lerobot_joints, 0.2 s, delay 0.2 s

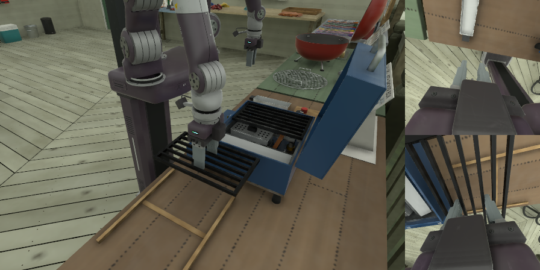R joints 22 21 26 109 0 24 -21, 371 -313 181, -1 1 -100, -1 -100 -1, 53. L joints 56 -8 45 117 0 26 -56, 202 396 218, 0 0 -100, 0 -100 0, 28. Torso joints 725. Base. Camera 627 -743 594, -44 70 -56, 85 53 0
{"right_j1.pos": 21.9, "right_j2.pos": 20.6, "right_j3.pos": 26.3, "right_j4.pos": 109.5, "right_j5.pos": 0.2, "right_j6.pos": 24.2, "right_j7.pos": -21.3, "right_grip.pos": 57, "left_j1.pos": 56.0, "left_j2.pos": -7.8, "left_j3.pos": 45.1, "left_j4.pos": 117.0, "left_j5.pos": 0.1, "left_j6.pos": 25.8, "left_j7.pos": -56.1, "left_grip.pos": 30, "t1.pos": 724.7, "forward.pos": 0.0, "left.pos": 0.0, "turn_left.pos": 0.0}

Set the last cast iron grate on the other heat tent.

{"right_j1.pos": 6.3, "right_j2.pos": 17.8, "right_j3.pos": 22.9, "right_j4.pos": 108.5, "right_j5.pos": 0.4, "right_j6.pos": 31.4, "right_j7.pos": -6.3, "right_grip.pos": 46, "left_j1.pos": 56.2, "left_j2.pos": -7.7, "left_j3.pos": 45.2, "left_j4.pos": 116.9, "left_j5.pos": 0.3, "left_j6.pos": 25.8, "left_j7.pos": -56.4, "left_grip.pos": 30, "t1.pos": 725.0, "forward.pos": -0.1, "left.pos": 0.1, "turn_left.pos": 0.0}
